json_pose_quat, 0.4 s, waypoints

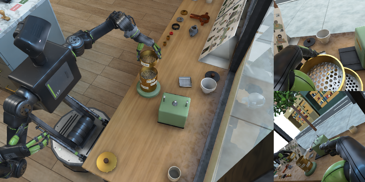R 227 -285 290, -6 99 -13, 100 7 7, 96, tips 15 -12 123, 21 106 124, 4 106 125, -13 107 122, -28 104 102. L 442 321 224, 22 -29 -93, -88 -48 -6, 96, tips 19 4 124, 23 -110 123, 3 -104 125, -22 -91 123, -32 -96 107. Base. Camera 798 -412 1085, -30 49 -82, 89 46 -5
{"right": {"position": [0.227, -0.285, 0.290], "rotation": [0.464, -0.497, -0.564, -0.468], "gripper": 0.096, "thumb": [0.015, -0.012, 0.123], "index": [0.021, 0.106, 0.124], "middle": [0.004, 0.106, 0.125], "ring": [-0.013, 0.107, 0.122], "little": [-0.028, 0.104, 0.102]}, "left": {"position": [0.442, 0.321, 0.224], "rotation": [0.067, 0.843, -0.506, 0.171], "gripper": 0.096, "thumb": [0.019, 0.004, 0.124], "index": [0.023, -0.110, 0.123], "middle": [0.003, -0.104, 0.125], "ring": [-0.022, -0.091, 0.123], "little": [-0.032, -0.096, 0.107]}, "base": [0.000, 0.000, 0.000]}

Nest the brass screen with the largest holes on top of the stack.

{"right": {"rotation": [0.465, -0.497, -0.564, -0.468]}, "left": {"position": [0.437, 0.307, 0.198], "rotation": [0.069, 0.843, -0.506, 0.171], "gripper": 0.081, "thumb": [0.012, -0.014, 0.124], "index": [0.022, -0.107, 0.124], "middle": [0.004, -0.083, 0.125], "ring": [-0.020, -0.076, 0.123], "little": [-0.028, -0.098, 0.106]}}
